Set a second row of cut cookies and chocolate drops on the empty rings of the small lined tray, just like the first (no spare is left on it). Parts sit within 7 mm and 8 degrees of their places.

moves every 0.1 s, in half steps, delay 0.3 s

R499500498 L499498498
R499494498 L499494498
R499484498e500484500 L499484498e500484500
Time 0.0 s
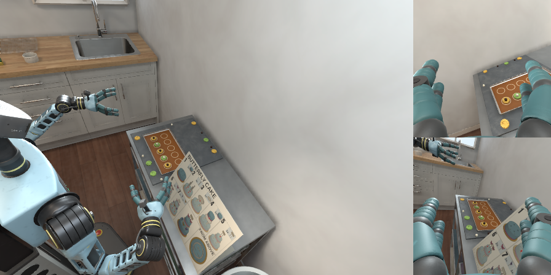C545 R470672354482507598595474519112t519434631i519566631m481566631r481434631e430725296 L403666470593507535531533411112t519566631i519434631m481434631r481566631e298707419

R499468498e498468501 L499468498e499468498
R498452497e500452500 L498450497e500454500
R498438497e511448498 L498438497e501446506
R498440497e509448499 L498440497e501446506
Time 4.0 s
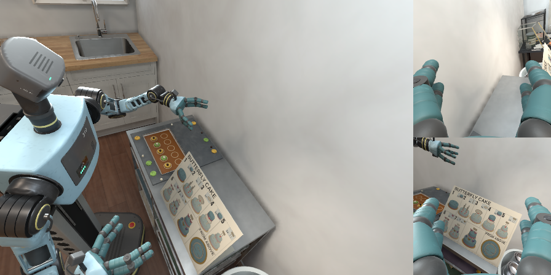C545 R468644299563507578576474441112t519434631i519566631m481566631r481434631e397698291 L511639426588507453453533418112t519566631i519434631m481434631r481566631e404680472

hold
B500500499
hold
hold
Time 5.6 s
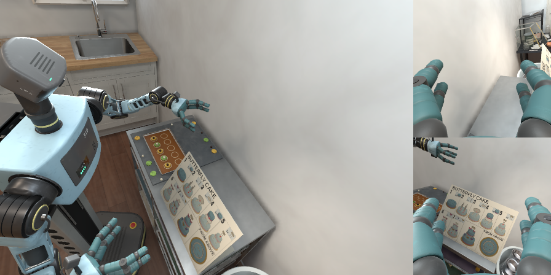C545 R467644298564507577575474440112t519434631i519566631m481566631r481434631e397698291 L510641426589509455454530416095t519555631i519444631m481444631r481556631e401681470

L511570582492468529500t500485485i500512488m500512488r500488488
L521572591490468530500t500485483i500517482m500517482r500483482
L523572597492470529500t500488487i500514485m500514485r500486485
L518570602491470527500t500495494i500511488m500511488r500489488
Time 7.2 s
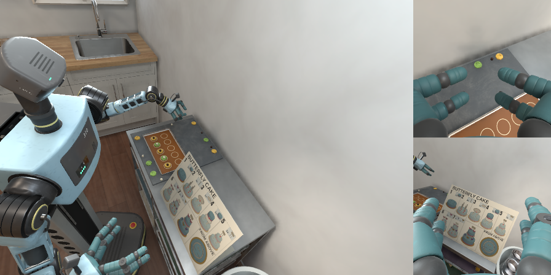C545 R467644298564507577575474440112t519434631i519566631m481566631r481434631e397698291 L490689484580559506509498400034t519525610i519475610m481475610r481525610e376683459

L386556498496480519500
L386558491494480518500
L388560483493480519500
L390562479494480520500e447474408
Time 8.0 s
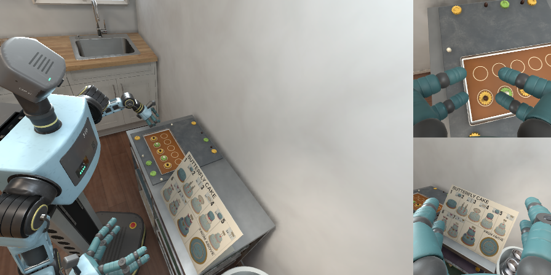C545 R467644298564507577575474440112t519434631i519566631m481566631r481434631e397698291 L449710485561576520534497406035t519526610i519475610m481475610r481525610e352677430

L433580490492478521500
L451566497494482518500
L472550501497486514500
L486534504497490511500e501504509
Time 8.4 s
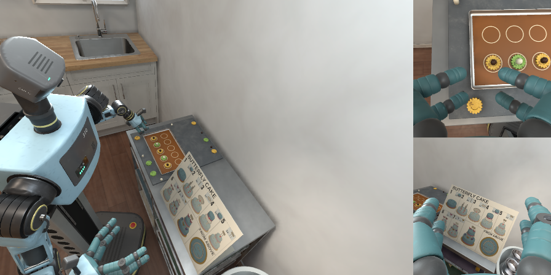C545 R467644297564507577575474440112t519434631i519566631m481566631r481434631e397698291 L433725481547585524548498412035t519526610i519475610m481475610r481525610e350676416

L495518503
hold
hold
hold
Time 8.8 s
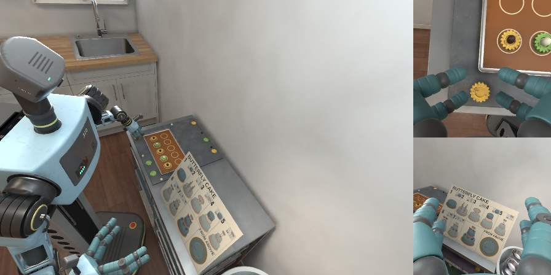C545 R467644297564507577575474440112t519434631i519566631m481566631r481434631e397698291 L427734481538589525555500416035t519526610i519475610m481475610r481525610e351676416

L500500500
L500504500
L498510501
L498514501
L498514501
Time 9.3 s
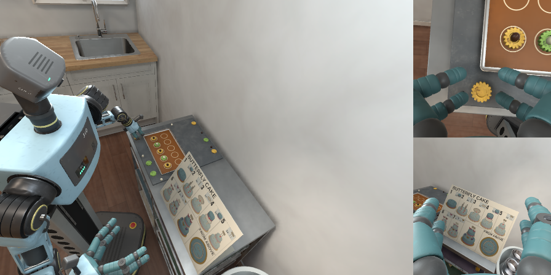C545 R467644297564507577575474440112t519434631i519566631m481566631r481434631e397698291 L427734482538589525555500417035t519526610i519475610m481475610r481525610e351676416

L500514500
L500514500
L500514500
L498514501
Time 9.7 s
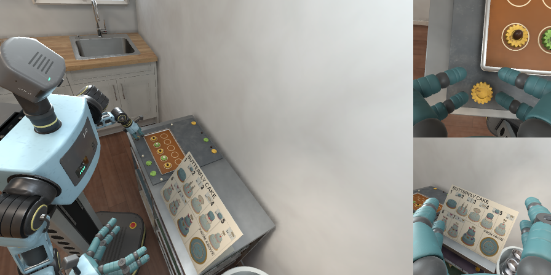C545 R467644297564507577575474440112t519434631i519566631m481566631r481434631e397698291 L427737482538589525555500417035t519526610i519475610m481475610r481525610e351677416

L498514501
L498510501499500498500
L500506500
L500504500
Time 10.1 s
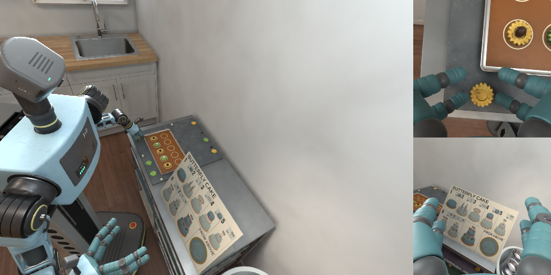C545 R467644297564507577575474440112t519434631i519566631m481566631r481434631e397698291 L427739482538589525555500417035t519526610i519475610m481475610r481525610e352677416

L500504500
L500506500
hold
L500504500
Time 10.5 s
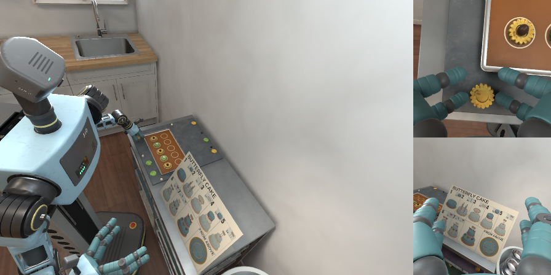C545 R467644297564507577575474440112t519434631i519566631m481566631r481434631e397698291 L427740482538589525555499417035t519526610i519475610m481475610r481525610e352677416

L500500500
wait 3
Lm500499500
hold
L498498501t500489499i500510499m500511499r500489499
L501496502
L501496502t500494499i500506499m500508499r500494499
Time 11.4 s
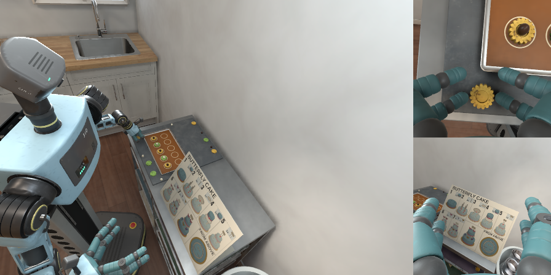C545 R467644297564507577575474440112t519434631i519566631m481566631r481434631e397698291 L427740482538589525555499417035t519526610i519475610m481474610r481525610e352677416

Lt500496500i500506499m500498499r500501499
Lt500499499i500502499m500503498r500497498
Lt500498499i500503498m500505498r500495498
L500498500r500494498
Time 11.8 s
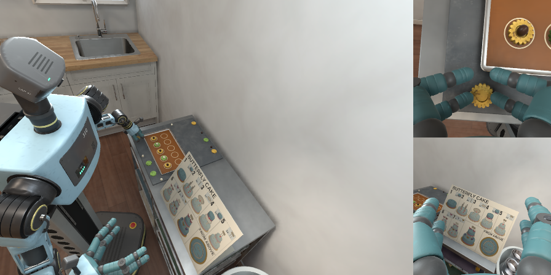C545 R467644297564507577575474440112t519434631i519566631m481566631r481434631e397698291 L427740482538589525555499417014t519515609i519485609m481481609r481519609e352677416

L500496500t500499499m500505498
L500490500
L500480500
L508470502
L526464507500504500500
L552462512500510500500
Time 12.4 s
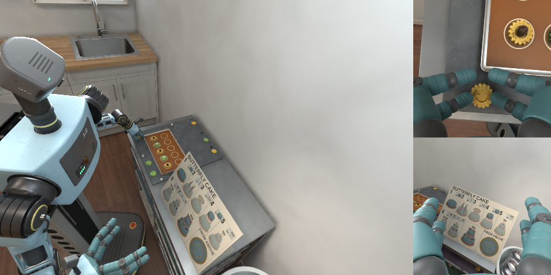C545 R467644298564507577575474440112t519434631i519566631m481566631r481434631e397698291 L427739482538589525555499417012t519514608i519486607m481481610r481519610e351676416

L576468516500514500500
L595476521500516500500e550544580
L607484525500516500500e567550585
L614492528500514500500e579548585
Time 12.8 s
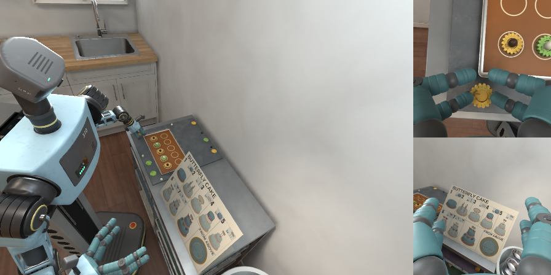C545 R467644297564507577575474440112t519434631i519566631m481566631r481434631e397698291 L432732483539589524552500415012t519514607i519486607m481481610r481519610e353679423

L616502527500512500500e587542580
L605510524501510502500e583532566
L585514520
L560516512
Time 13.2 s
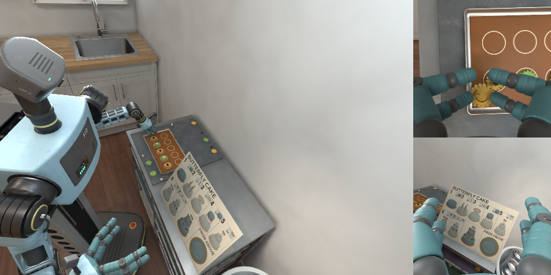C545 R467644298564507577575474440112t519434631i519566631m481566631r481434631e397698291 L452730487541589519544499410012t519514607i519486607m481481610r481519610e366688439

L536518508
L518514503
hold
hold
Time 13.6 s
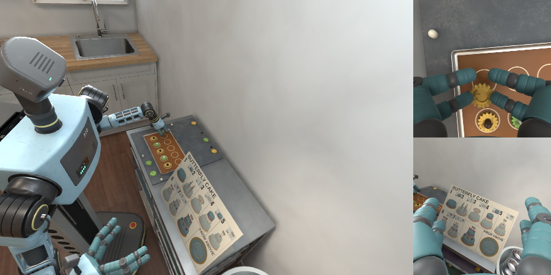C545 R467644298564507577575474440112t519434631i519566631m481566631r481434631e397698291 L467733491540590518541500409012t519514607i519486607m481481610r481519610e377691446

hold
hold
hold
hold
hold
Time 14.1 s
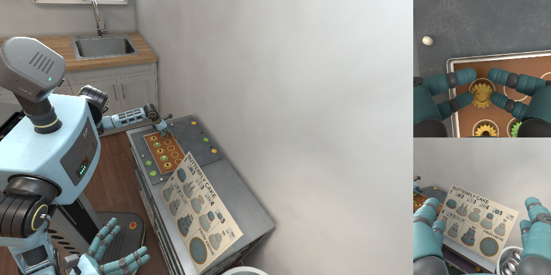C545 R467644298564507577575474440112t519434631i519566631m481566631r481434631e397698291 L468734491541589519541500409012t519514607i519486607m481481610r481518610e378691446

hold
L499512498501508497500
L501524497501516497500
L501526497501516497500
L501518497
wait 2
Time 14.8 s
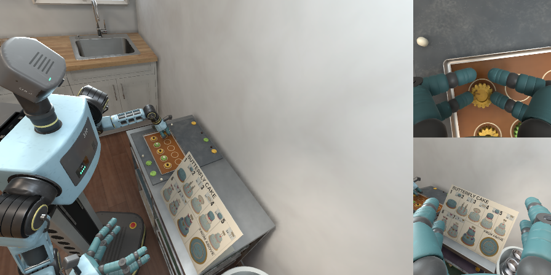C545 R467644298564507577575474440112t519434631i519566631m481566631r481434631e397698291 L468738491543589516535500406012t519514607i519486607m481481610r481518610e377691446

hold
hold
Lr500495497
L498498501t500503501i500498501m500502498r500498498
L498494501t500508502i500492502m500497499r500503499
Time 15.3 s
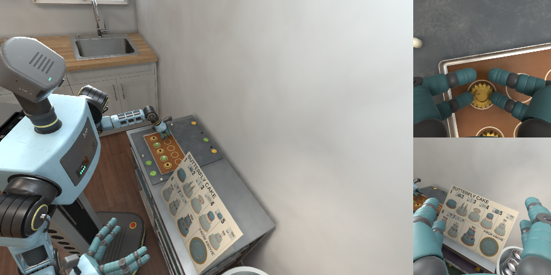C545 R467644298564507577575474440112t519434631i519566631m481566631r481434631e397698291 L468739490543589515534500406012t519514607i519486607m481481610r481518610e377691446

L498490501t500511502i500489502m500494500r500507500
L500480500i500490502m500493501r500507501
L504472500t500505501i500494501m500495501e507502503
L521466499500502500500e520504509
L544466499501504497500
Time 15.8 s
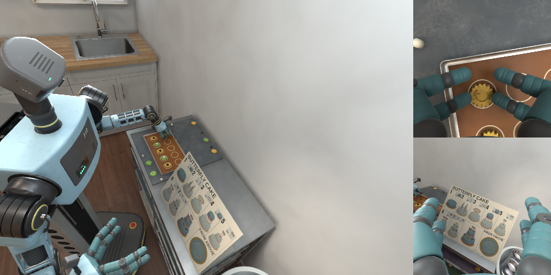C545 R467644298564507577575474440112t519434631i519566631m481566631r481434631e397698291 L468737491543589515534500406030t519524609i519477609m481477609r481523610e377690447

L576470497501506494500
L599476500503506493500
L615482499503506493500e592508530
L622486499502506492500e602506524
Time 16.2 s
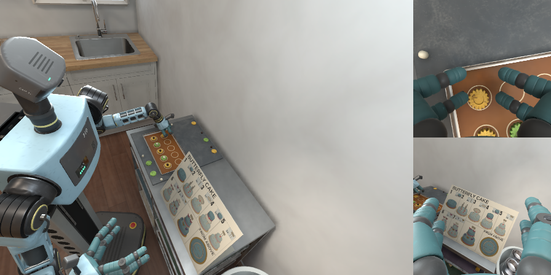C545 R467644298564507577575474440112t519434631i519566631m481566631r481434631e397698291 L475731490545588515532500405035t519526610i519475610m481474610r481525610e382691450

L627490496502504492500e601494529
L627492496502504492500e597482539
L628496498504502491500e595470542
L627502499503500489500e596464537
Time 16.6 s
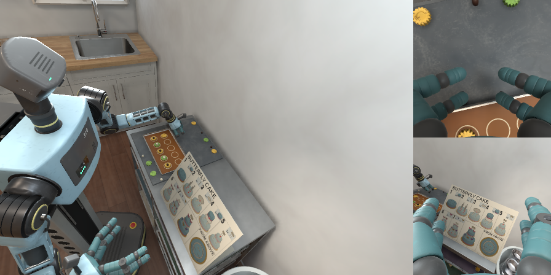C545 R467644298564507577575474440112t519434631i519566631m481566631r481434631e397698291 L497729490549586514528500404035t519526610i519475610m481474610r481525610e399692455

L627508499503498489500e600462525
L622514499504498491500e603458514
L603518499502498492500e592460504
L578518501502498492500e574464498
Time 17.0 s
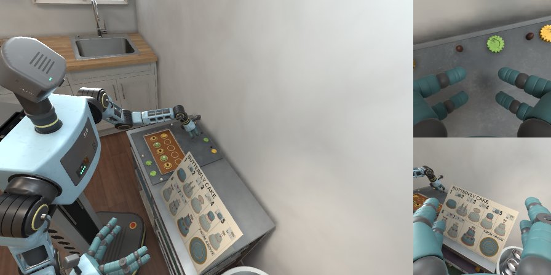C545 R467644298564507577575474440112t519434631i519566631m481566631r481434631e397698291 L520730490553584515528500404035t519526610i519475610m481474610r481525610e417686462

L549518500501498494500e552474496
L529514498501498494500e533484496
L513510499501498497500
hold
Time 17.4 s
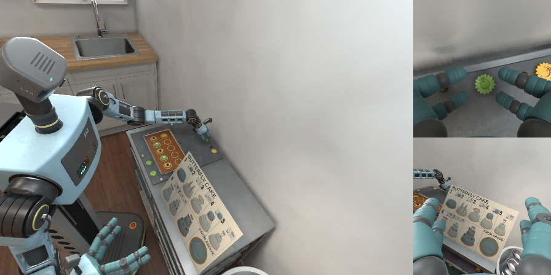C545 R467644298564507577575474440112t519434631i519566631m481566631r481434631e397698291 L536733490555581517530500404035t519526610i519475610m481474610r481526610e432679462

hold
hold
L499510498
L499520498
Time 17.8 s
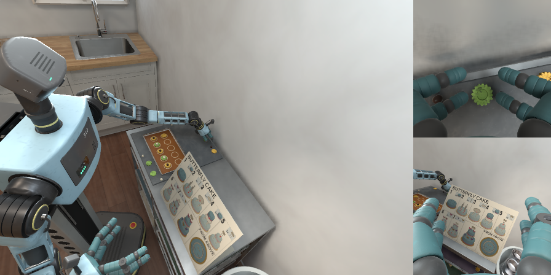C545 R467644298564507577575474440112t519434631i519566631m481566631r481434631e397698291 L538735490556581518531500405035t519526610i519475610m481474610r481526610e434678461

L501522497
L499516498
L497508499
hold
L497500499
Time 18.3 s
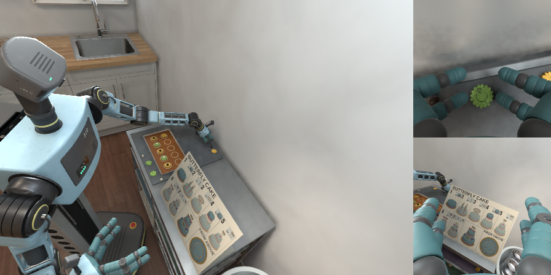C545 R467644298564507577575474440112t519434631i519566631m481566631r481434631e397698291 L539738490556581518530500405035t519526610i519475610m481474610r481526610e435678460

hold
hold
L497500499t500495499i500505499m500505499r500495499
Lt500489499i500511499m500511499r500489499
Li500511499r500490499
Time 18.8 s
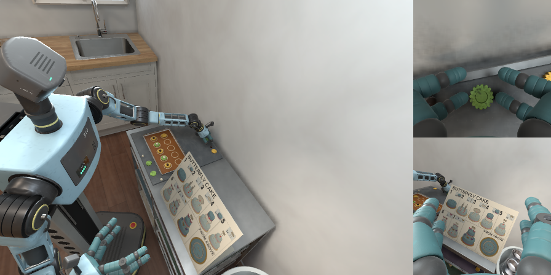C545 R467644298564507577575474440112t519434631i519566631m481566631r481434631e397698291 L539739490556581518530500405035t519526610i519475610m481474610r481526610e435679460

Lt500495500i500505500m500505500r500494500
L498500501i500500499m500501499r500499499
L498500501t500499499i500501499m500504497r500496497
L498498501r500495497
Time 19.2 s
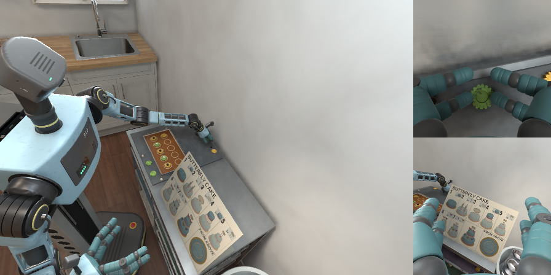C545 R467644298564507577575474440112t519434631i519566631m481566631r481434631e397698291 L538739490556581518530500405015t519516609i519484609m481481610r481519610e435679460

L498492501t500498498i500503499m500505497r500494497
L497484499
L494474499
L480466494500502500500
L460462489500506500500
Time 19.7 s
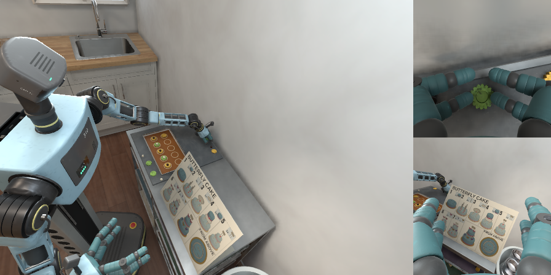C545 R467644298564507577575474440112t519434631i519566631m481566631r481434631e397698291 L538738490556581518531500405013t519514608i519485608m481481610r481519610e435678461

L434464485500508500500
L412470479500510500500e399510539
L395476476500512500500e387506538
L387482474498512501500e380496535
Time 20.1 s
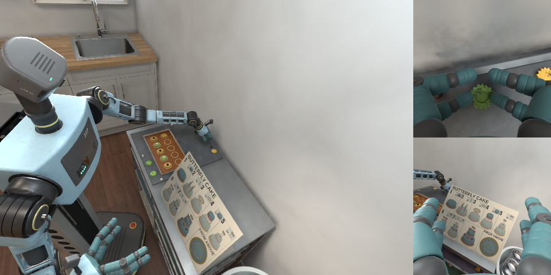C545 R467644298564507577575474440112t519434631i519566631m481566631r481434631e397698291 L534733489556581517529500404011t519514607i519486608m481481610r481519610e426680465

L383488474498510501500e380488530
L383494474498510501500e382482522
L383498474500510500500e381480510
L382502472500508500500e384478499
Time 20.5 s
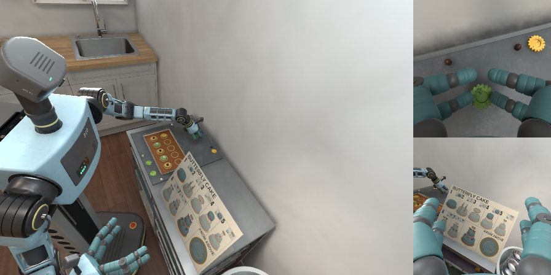C545 R467644298564507577576474440112t519434631i519566631m481566631r481434631e397698291 L516729485558581514523500403011t519514607i519486608m481481610r481519610e405680472

L381508475500506500500e386476486
L384512476498504501500e392476478
L401516481498504501500e410478473
L422520485
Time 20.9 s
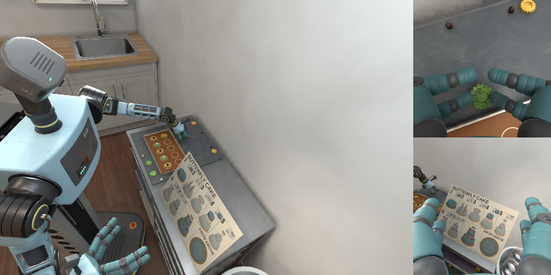C545 R467644298564507577575474440112t519434631i519566631m481566631r481434631e397698291 L495728481558580510517500402011t519514607i519486608m481481610r481519610e384676472

L450520491
L468518494
hold
hold
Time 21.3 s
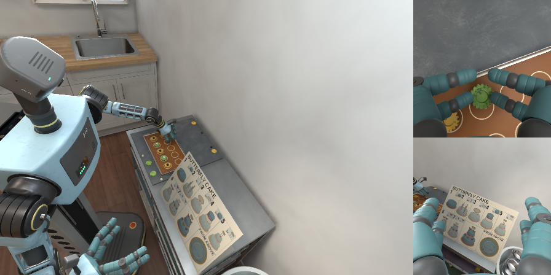C545 R467644298564507577575474440112t519434631i519566631m481566631r481434631e397698291 L478731477559581508515499401011t519514607i519486608m481481610r481519610e371673468

L499500498
L499500498
hold
L499502498
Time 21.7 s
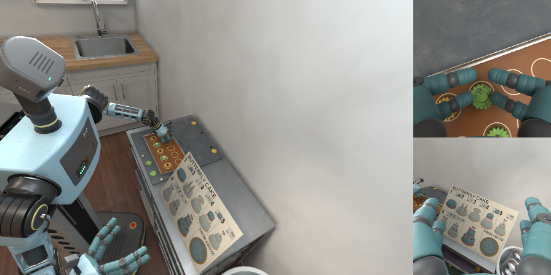C545 R467644298564507577575474440112t519434631i519566631m481566631r481434631e397698291 L476733477558581508515499401011t519514607i519486608m481481610r481519610e369673467

L500512500503500501500
L500524500
L500526500
L499518498
hold
L499502498
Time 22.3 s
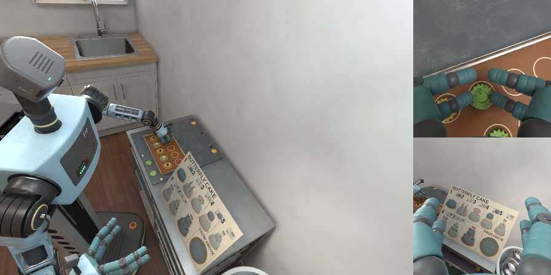C545 R467644298564507577575474440112t519434631i519566631m481566631r481434631e397698291 L476736477558581509515501401011t519514607i519486608m481481610r481519610e370674466

hold
hold
hold
Lt500501501i500499500m500504498r500496498
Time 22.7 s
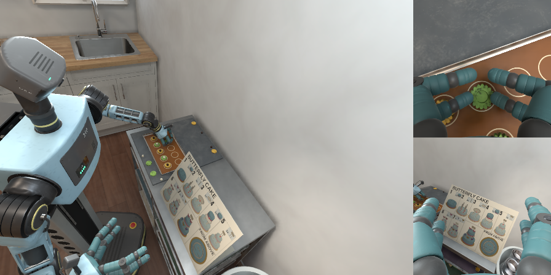C545 R467644298564507577575474440112t519434631i519566631m481566631r481434631e397698291 L476738477558581509515501401011t519514607i519486608m481481610r481519610e370674466

L499498498t500505502i500495501m500500499r500500499
L499494498t500510502i500490502m500495500r500505500
L498490501t500511502i500489502m500494500r500507500
L498480501m500494501
L501472502500498500500
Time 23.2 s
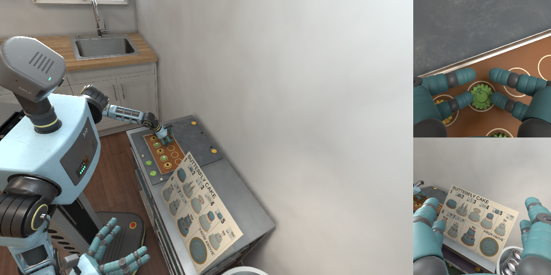C545 R467644298564507577575474440112t519434631i519566631m481566631r481434631e397698291 L476738477558581509515501401020t519518609i519482608m481480609r481519609e370674466

L512466516500494500500t500501500
L527466535499492498500
L543472558501488497500
L555478574501484497500
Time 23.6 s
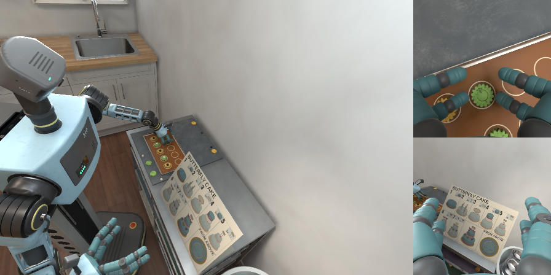C545 R467644298564507577575474440112t519434631i519566631m481566631r481434631e397698291 L476733477558581510516500401035t519526610i519475610m481475610r481525610e370673467

L564484587502482499500
L570486593501480497500
L572490597502480496500
L572494597502480496500
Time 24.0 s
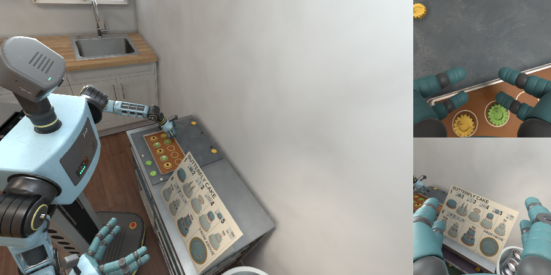C545 R467644298564507577575474440112t519434631i519566631m481566631r481434631e397698291 L486729490558580515525500403035t519526610i519475610m481474610r481526610e379674472

L573498598502480496500
L573502598502482496500e598504510
L572508597503482498500e604504501
L568514594503482498500e609502493
